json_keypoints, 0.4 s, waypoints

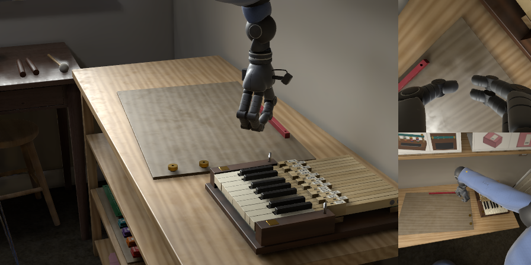R 859 -388 74, 1 0 -100, -77 -64 0, 23, tips 0 -24 159, 15 22 160, -15 22 160. Base. Camera 174 -1884 714, 30 88 -37, 94 -33 -1
{"arm": {"points": [858.6, -387.0, 194.2, 875.7, -373.8, 74.2, 842.7, -401.3, 74.1], "thumb": [0.0, -23.6, 159.0], "index": [15.2, 22.1, 159.9], "middle": [-15.2, 21.6, 159.8]}, "base": [0.0, 0.0, 0.000]}

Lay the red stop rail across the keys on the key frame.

{"arm": {"points": [918.6, -293.6, 181.6, 939.9, -291.9, 61.5, 897.0, -297.2, 61.6], "index": [15.2, 22.4, 160.0], "middle": [-15.2, 21.7, 160.1]}, "base": [0.0, 0.1, 0.000]}
